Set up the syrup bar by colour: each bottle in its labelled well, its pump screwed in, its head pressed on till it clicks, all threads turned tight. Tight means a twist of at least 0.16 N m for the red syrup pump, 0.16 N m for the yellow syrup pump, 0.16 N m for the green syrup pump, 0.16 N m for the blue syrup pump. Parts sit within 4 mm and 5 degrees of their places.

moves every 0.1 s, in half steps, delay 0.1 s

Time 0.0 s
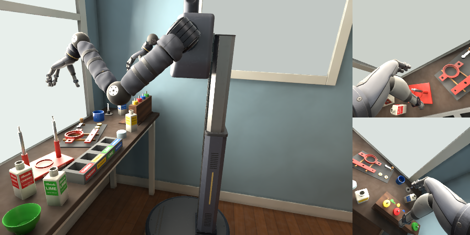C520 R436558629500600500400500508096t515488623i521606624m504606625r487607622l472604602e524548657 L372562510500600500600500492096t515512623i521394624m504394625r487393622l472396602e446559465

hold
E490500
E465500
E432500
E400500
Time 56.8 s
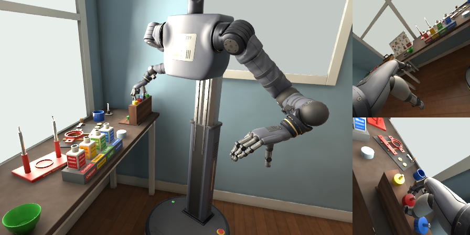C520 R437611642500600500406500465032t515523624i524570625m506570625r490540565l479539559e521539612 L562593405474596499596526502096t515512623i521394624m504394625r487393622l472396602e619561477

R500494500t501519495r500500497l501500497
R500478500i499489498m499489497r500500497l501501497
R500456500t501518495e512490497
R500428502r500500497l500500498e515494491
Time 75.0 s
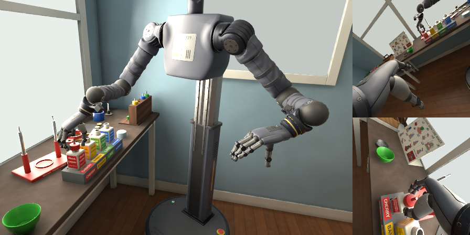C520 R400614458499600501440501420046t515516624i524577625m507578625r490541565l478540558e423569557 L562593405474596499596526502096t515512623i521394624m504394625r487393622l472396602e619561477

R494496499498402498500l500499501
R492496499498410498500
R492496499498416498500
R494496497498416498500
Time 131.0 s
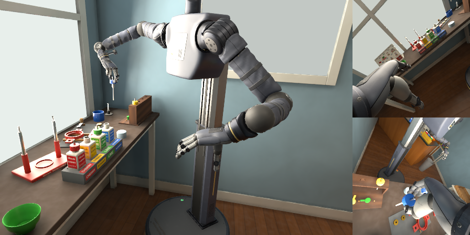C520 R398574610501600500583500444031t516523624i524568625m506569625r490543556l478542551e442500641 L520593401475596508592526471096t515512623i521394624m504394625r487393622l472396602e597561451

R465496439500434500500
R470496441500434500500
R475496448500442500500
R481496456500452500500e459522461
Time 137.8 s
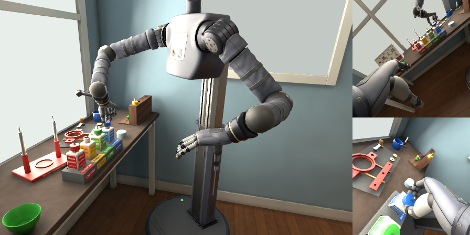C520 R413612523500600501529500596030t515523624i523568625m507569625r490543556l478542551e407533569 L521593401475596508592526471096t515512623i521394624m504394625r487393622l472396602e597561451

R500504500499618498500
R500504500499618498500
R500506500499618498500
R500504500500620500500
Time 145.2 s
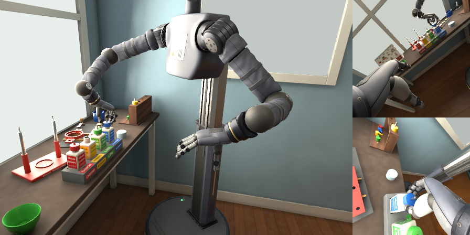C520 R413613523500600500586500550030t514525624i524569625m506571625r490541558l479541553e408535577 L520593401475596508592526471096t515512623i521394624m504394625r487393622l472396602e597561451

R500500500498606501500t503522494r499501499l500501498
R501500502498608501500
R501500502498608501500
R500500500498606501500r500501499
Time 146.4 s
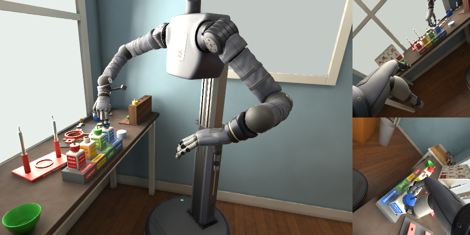C520 R413613523500600501501501400030t515525624i524569625m506570625r490542556l478542551e423531618 L520593401475596508592526471096t515512623i521394624m504394625r487393622l472396602e597561451

R502500495498520501500e535544515
R503500497500516500500e553566516
R502500499500516500500e565578513
R498500501500518500500e569576507
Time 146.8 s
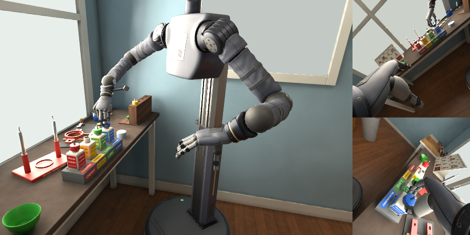C520 R413613523500600500487500401030t514525624i524569625m506570625r490542556l478542551e433544621 L520593401475597508592526471096t515512623i521394624m504394625r487393622l472396602e597561451

R498500501500518500500e566570502
R497500503501512502500e545546498
hold
hold
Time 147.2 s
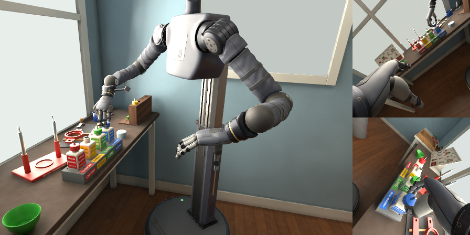C520 R413613523500600501479501402030t515525624i524569625m506570625r490542556l478542551e442553621 L521593401475596508592526471096t515512623i521394624m504394625r487393622l472396602e597561451

hold
hold
R500500500500504500500t503519495i498491498m500490498e508508499
R500500500500502500500t501508498i499496499m500496499e514514496
R500500500500476500500t500499500i500501500m500501500e505512491
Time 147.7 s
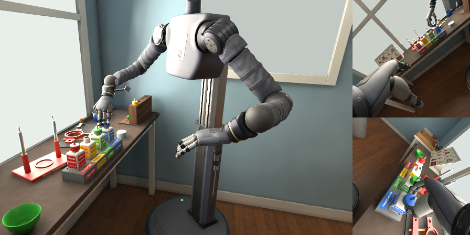C520 R413613523500600500477500403030t515525624i524569625m506571625r490542556l478542551e444555621 L520593401475596508592526471096t515512623i521394624m504394625r487393622l472396602e597561451

R500500500500446500500t500498500i500502500m500502500
R499500498500424500500t500497500i500503500m500503500
R497500499500410500500t499497500i500504500m500504500
R498500501499400498500t499493500i500506500m500506500r500500503l500499503
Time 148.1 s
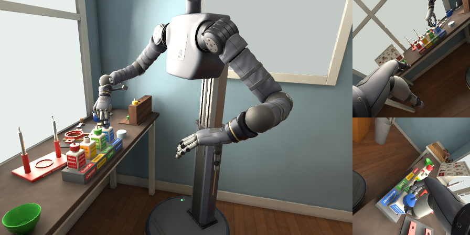C520 R413613523499600501520501402036t515522624i524572625m506573625r490542556l478542551e436553615 L521593401475596508592526471096t515512623i521394624m504394625r487393622l472396602e597561451

R500498500499394498500t500495500m500503500r500499504
R502498499500392500500r500497505l501498506
R502500499500390500500r500499505l500499504
R500500500502390499500r500499504l500500503
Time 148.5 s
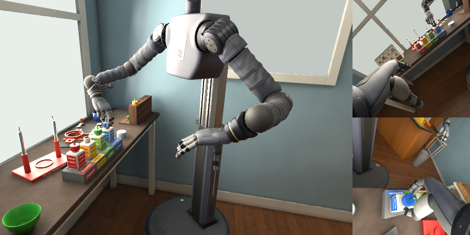C520 R413613523499600499583500445046t515516624i524577625m506577625r490540561l478540555e426554599 L520593401475597508592526471096t515512623i521394624m504394625r487393622l472396602e597561451

R500500500502392499500r500501503l500500502
R500500500502392499500r500500502
R500500500501392502500r500500502l501500502e454460429
R500498500501392502500e443432435
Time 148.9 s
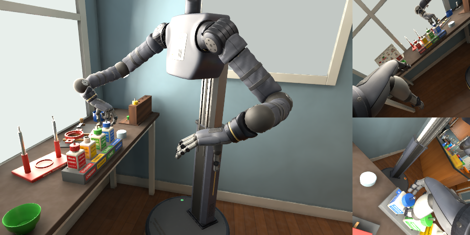C520 R413613523501600499597500522046t515516624i524577625m506577625r490540565l478540558e417550583 L520593401475597508592526471096t515512623i521394624m504394625r487393622l472396602e597561451

R499498503503392501500l501500501e446422436
R499500503502392499500l500499501e458428438
R497502503502392499500e471440447
R499500503500392500500e479452457
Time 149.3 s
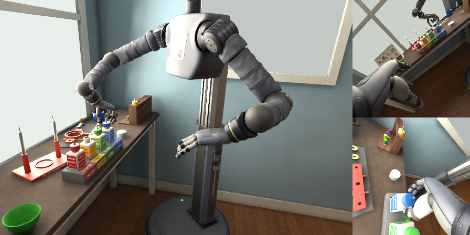C520 R413613523500600500551500586046t515516624i524577625m506577625r490540566l479539560e408535570 L520593401475597508592526471096t515512623i521394624m504394625r487393622l472396602e597561451

R501500502500392500500e483454466
R501500502500394500500
R500500500502396499500
R500500500502410499500
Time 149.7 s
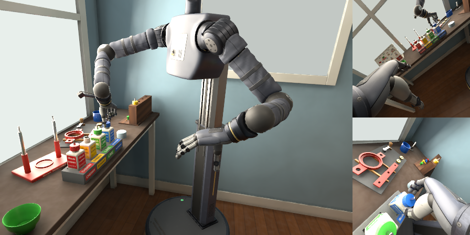C520 R413613524500600500464500593046t515516624i524577625m506577625r490540566l478539560e405527565 L520593401475596508592526471096t515512623i521394624m504394625r487393622l472396602e597561451

R500500500500430500500
R500500500500460500500
R500500500500486500500
hold
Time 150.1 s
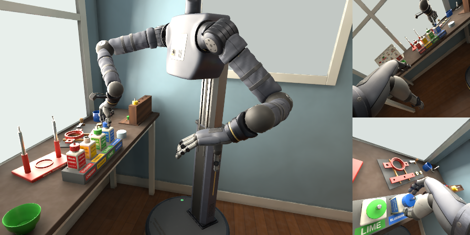C520 R413613523500600500434500576046t515516624i524577625m506577625r490540566l478539560e404524566 L520593401475596508592526471096t515512623i521394624m504394625r487393622l472396602e597561451

hold
R500500500500498500500t500507500i500494500m500493500
R500500500500496500500t500512500i500488500m500488500
Rt500512500
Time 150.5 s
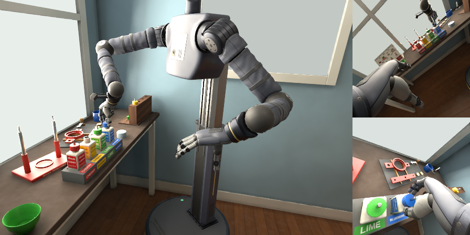C520 R413613523500600500433500574035t515521624i524572625m506571625r490540566l478539560e404524566 L520593401475596508592526471096t515512623i521394624m504394625r487393622l472396602e597561451

R500500500500508500500t500505499i499498499m500498499l501500499
R500500500500530500500t501514496i499497498m500496497r500500497l501500498
R500500500500554500500t502523493i498493498m500492496l501500497
R501500502500580500500i499491498m500490496r500500497
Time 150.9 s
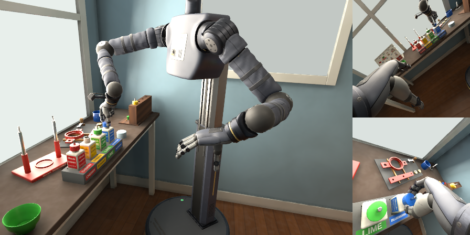C520 R413613523500600500450500587031t515525624i524570625m506571625r490540564l479539558e405526566 L520593401475596508592526471096t515512623i521394624m504394625r487393622l472396602e597561451

R501500502500600500500t502515497i499492499m500491498r500500497l501500497
R502500499500608500500i499491498m500490497r500500497e507522506
R502500499500610500500t502518496i499490498m500489497r500500497l501500498
R500500500500610500500t503521494m499488496r500500497l500500498
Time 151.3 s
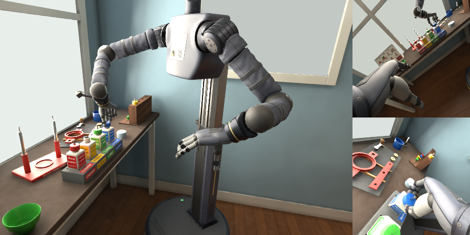C520 R413613523500600500526500597030t515524624i524569625m506570625r490540561l480539555e406531567 L520593401475596508592526471096t515512623i521394624m504394625r487393622l472396602e597561451

R501500502500610500500t503523493i498490497l500500498
R501500502500610500500t503519495i498492498m500490497r500501497l500501498
R501500502500610500500t502516496i499493498m500491497
R500500500498610501500t502519495i499491498m500490497l500501499
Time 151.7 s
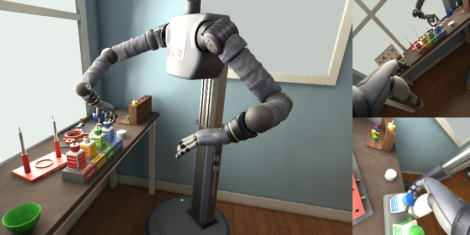C520 R413614523500600501589499546030t515524624i524569625m506570625r490540558l479540552e408535577 L520593401475596508592526471096t515512623i521394624m504394625r487393622l472396602e597561451

R500500500498610501500t502521494i499490498m500489496r499501499l500501499
R500500500500610500500t503523493m500488496
R500500500500610500500r500501499l500501499
R500500500499610503500i498490497r500502499l500501499e527484593
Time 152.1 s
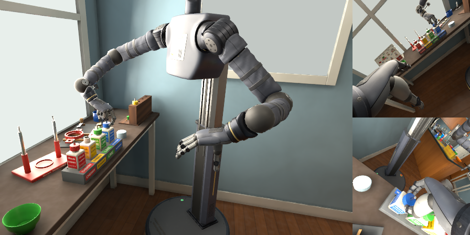C520 R413614523501600501594499466030t515525624i524569625m506570625r490541557l478541552e412536595 L520593401475596508592526471096t515512623i521394624m504394625r487393622l472396602e597561451

R502500499499610503500
R502500499498602501500
R500500500499592503500
R500502500499582503500
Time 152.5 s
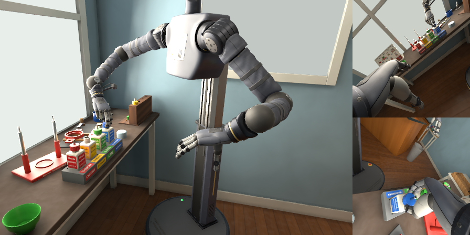C520 R412614523500600501544501410030t515525624i524569625m506570625r490543556l478542551e418531611 L520593401475596508592526471096t515512623i521394624m504394625r487393622l472396602e597561451

R503500501498572501500
R503500501498558501500e521502528
R501500497500540500500
R501500497500526500500e518520512
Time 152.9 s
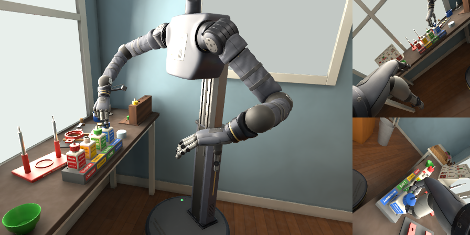C520 R413614523500600500502500400030t512525624i524569625m506570625r490543556l478542551e422531617 L521593401475596508592526471096t515512623i521394624m504394625r487393622l472396602e597561451

R501500497500518500500e530536513
R502498495500516500500t508522493e542554517
R501498493500518500500e557572515
R499498498500520500500t510523493e568580512
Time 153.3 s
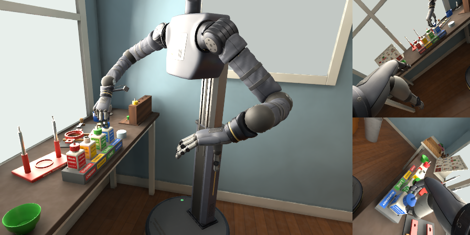C520 R413614522500600500490500401030t511524624i524568625m507570625r490543556l478542551e431541620 L520593401475596508592526471096t515512623i521394624m504394625r487393622l472396602e597561451

R500498500500520500500e572576506
R499500503501516502500e561560500
R499500503500510500500t511523493m499487495
hold
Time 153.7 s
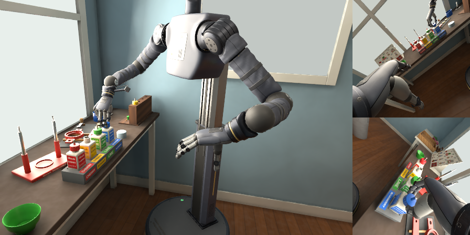C520 R413614523500600500479500402030t511524624i524568625m507570625r490543556l478542551e442553621 L521593401475596508592526471096t515512623i521394624m504394625r487393622l472396602e597561451

Rt512524493
R497500499
R498500496501506502500e524526494
R500498496499520503500e574570479
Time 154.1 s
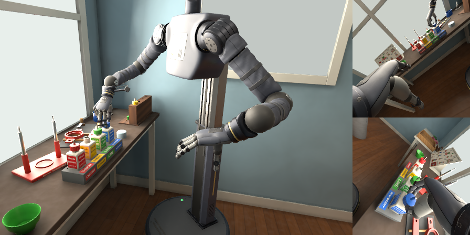C520 R413614523500600500478500402030t513524624i524568625m506570625r490543556l478542551e444555621 L520593401475597508592526471096t515512623i521394624m504394625r487393622l472396602e597561451

R500500500500530500500e594584470
R499500503
Rt513524493
R497500499500504500500
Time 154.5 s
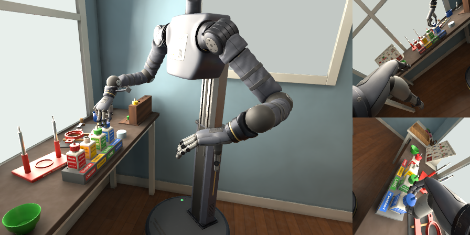C520 R413614523500600500467500406030t511524624i525568625m506570625r490543556l478542551e455565617 L521593401475596508592526471096t515512623i521394624m504394625r487393622l472396602e597561451

hold
R498500501
Rt509515497i498494499m499492498e511508495
R500500500500506500500t501502500i500499500m500499500
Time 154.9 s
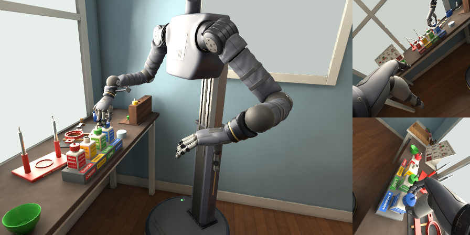C520 R413614523500600500466500406030t512524624i525569625m506570625r490543556l478542551e456566617 L521593401475596508592526471096t515512623i521394624m504394625r487393622l472396602e597561451

R500500500500500500500t500499500i500501500m500501500e514512492
R500500500500478500500t500498500i500502500m500503500e500508491
R500500500500454500500t500497500i500503500m500504500
R499500498500434500500t501493500i500506500m500506500r500499501l500499501
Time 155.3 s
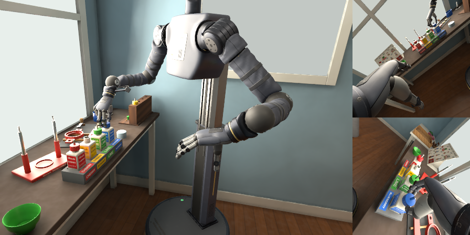C520 R413614523500600500482500402036t512521624i525571625m506573625r490543556l478542551e455566615 L521593401475596508592526471096t515512623i521394624m504394625r487393622l472396602e597561451

R500500500500428500500t502494500i499506500r500497503
R500498500499438498500t503496500r500498506l501498505
R500498500499456498500t502499500r500499504l501499504
R501500502500478500500r500500503
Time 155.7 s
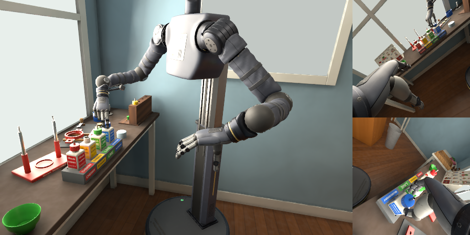C520 R413614523500600500528500404046t514516624i524577625m506577625r490540561l479540555e444562613 L520593401475597508592526471096t515512623i521394624m504394625r487393622l472396602e597561451

Rr500500502l500500502
Rr500500502
Rt501501500r500500502l500500502
Rt501507500i500494500m500493500r500500503l500499503
R500500500500498500500t501512500i500489500m500488500r500500503
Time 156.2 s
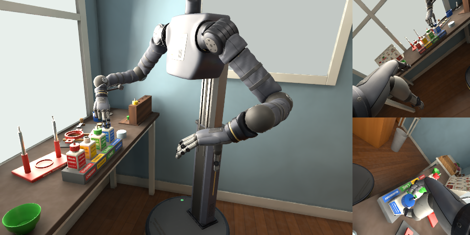C520 R413614523500600500529500404046t515516624i524577625m506577625r490540563l478540557e444562612 L520593401475596508592526471096t515512623i521394624m504394625r487393622l472396602e597561451

R500500500500496500500t500511500i500489500m500489500
R500500500500500500500t500504499i500499500m500499499l501500500
R500500500500512500500t501513497i499497499m500497498r500500498l501501498
R500500500500534500500t502522494i498493498m499493497r500500497
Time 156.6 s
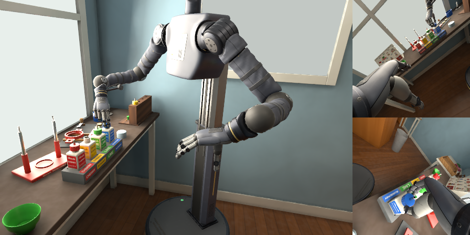C520 R413614523500600500529500404033t515522624i524570625m507570625r490540566l479539559e444562613 L520593401475596508592526471096t515512623i521394624m504394625r487393622l472396602e597561451

R500500500500552500500t503522493i498490497m499490496l501500497
R502498499500558500500t504523494i498487497m499487496r500500497l501500497
R499498498500550500500t507523494r500500497
R497498499498528501500t509523494r500500497l500500498
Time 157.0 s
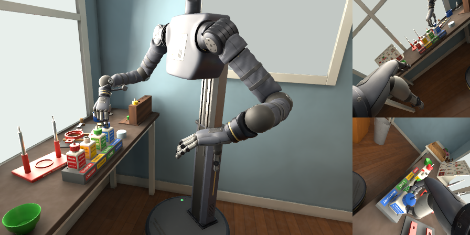C520 R413614523501600500493500400030t509525623i524569625m506570625r490540562l479539556e452564616 L521593401475596508592526471096t515512623i521394624m504394625r487393622l472396602e597561451

R497498499t513524494i498490498r500500497l500500498
hold
Rt515524493r500501497l500501498
Rt509515497i498495499m500492498r500500499l500500499
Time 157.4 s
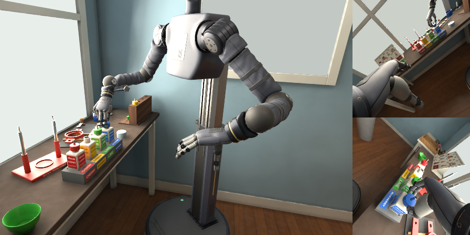C520 R413614523500600499486499401029t508525624i524567625m506570625r490540559l479539553e453564616 L520593401475596508592526471096t515512623i521394624m504394625r487393622l472396602e597561451

Rt501502500i500499500m500499500r500500501l500500501
Rt499499500i500501500m500501500
Rt500498500i500502500m500502500
Rt500497500i500504500m500503500
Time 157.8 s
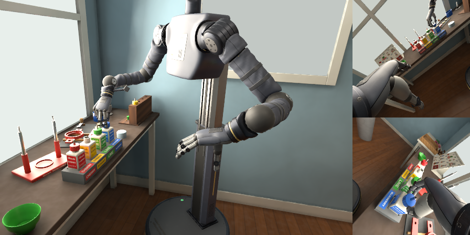C520 R413614523500600499486499401033t507522624i525569625m506571626r491540560l479540554e453564616 L520593401475596508592526471096t515512623i521394624m504394625r487393622l472396602e597561451

R500500500500502500500t501497500m500503500
Rm500501500
Rt502498500i499501500r500500501l500500501
Rt504499500r500500502l500500502
Rt505500501i499501500l500500503
